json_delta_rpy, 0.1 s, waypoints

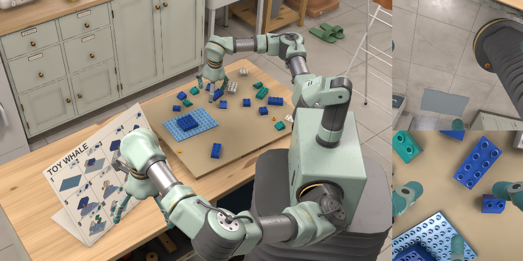R 389 -596 965, 7 -9 -99, -88 46 -10, 86, tips 0 -51 147, 44 25 146, -44 25 147. L 507 219 1199, 0 0 -100, 0 -100 0, 142, tips 0 82 147, 71 -41 147, -71 -41 147. Base. Camera 300 1015 2253, 7 -73 -68, -99 -10 1

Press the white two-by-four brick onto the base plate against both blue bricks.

{"right": {"position": {"x": -23.8, "y": -62.7, "z": 0.0}, "rotation": {"roll": 1.0, "pitch": -2.0, "yaw": 15.0}, "thumb": {"thumb_x": 0.0, "thumb_y": 0.3, "thumb_z": -0.1}, "index": {"index_x": 0.3, "index_y": 0.1, "index_z": 0.0}, "middle": {"middle_x": -0.9, "middle_y": 0.8, "middle_z": -0.4}}, "left": {"position": {"x": 0.6, "y": 1.0, "z": -1.0}}, "base": {"forward": 0.0, "left": 0.1, "turn_left": 0.0}}
